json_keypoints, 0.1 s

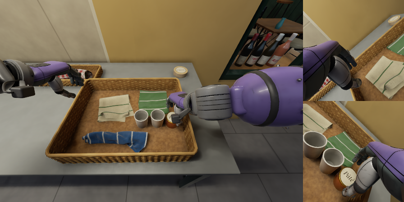R 447 -89 80, 3 1 -100, 96 28 4, 74, tips 15 3 125, 21 91 125, 4 91 125, -13 92 122. L 473 261 193, 24 -5 -97, -95 20 -24, 34, tips 15 -23 124, 21 -71 126, 4 -71 126, -12 -72 122. Base. Head 0 49. Camera 178 0 465, 66 0 -75, 0 -100 0
{"right": {"points": [443.1, -89.9, 200.0, 402.3, -101.4, 78.4, 492.2, -75.7, 81.8], "thumb": [14.5, 2.8, 124.7], "index": [20.8, 91.3, 125.3], "middle": [3.7, 91.4, 125.4], "ring": [-12.6, 91.6, 121.7]}, "left": {"points": [444.6, 267.0, 309.7, 447.7, 266.5, 186.7, 498.6, 255.5, 199.8], "thumb": [15.1, -22.5, 124.4], "index": [21.0, -71.0, 125.7], "middle": [3.9, -71.4, 125.7], "ring": [-12.3, -71.9, 121.7]}, "base": [0.0, 0.0, 0.000], "head": [0.001, 0.850]}

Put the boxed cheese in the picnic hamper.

{"right": {"points": [443.2, -89.8, 216.0, 402.3, -101.4, 94.5, 492.1, -75.7, 97.8], "thumb": [14.5, 2.6, 124.7], "index": [20.6, 91.5, 125.2], "middle": [3.8, 91.6, 125.4], "ring": [-12.5, 91.8, 121.7]}, "left": {"thumb": [15.3, -23.2, 125.1], "index": [21.0, -71.1, 125.6], "middle": [4.0, -71.5, 125.7]}}
